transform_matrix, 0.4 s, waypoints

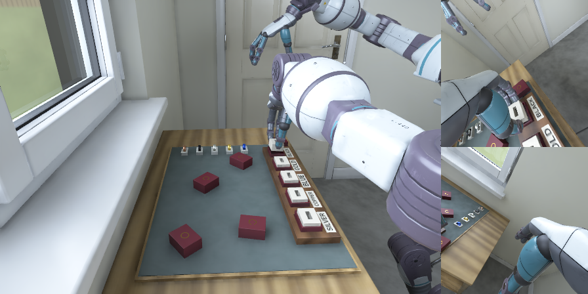R 589 -512 264, 0 0 -100, 100 0 0, 119, tips 21 -14 152, 30 130 154, 6 130 155. L 635 -184 80, 9 6 -99, 1 100 7, 43, tips 21 -26 153, 34 -90 155, 9 -90 154. Base. Camera 843 619 452, -4 -90 -44, -100 5 -1
right matrix: 0.000 1.000 0.000 0.589 1.000 0.000 0.000 -0.512 0.000 0.000 -1.000 0.264; gripper: 0.119; thumb: 0.021 -0.014 0.152; index: 0.030 0.130 0.154; middle: 0.006 0.130 0.155
left matrix: -0.996 0.010 0.094 0.635 0.016 0.998 0.064 -0.184 -0.093 0.065 -0.994 0.080; gripper: 0.043; thumb: 0.021 -0.026 0.153; index: 0.034 -0.090 0.155; middle: 0.009 -0.090 0.154
base: 0.000 0.000 0.000

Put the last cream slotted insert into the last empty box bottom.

right matrix: 0.000 1.000 0.000 0.589 1.000 0.000 0.000 -0.512 0.000 0.000 -1.000 0.265
left matrix: -0.995 0.008 0.104 0.632 0.014 0.998 0.063 -0.186 -0.104 0.064 -0.993 0.074; gripper: 0.029; thumb: 0.022 -0.044 0.149; index: 0.033 -0.080 0.153; middle: 0.009 -0.082 0.152
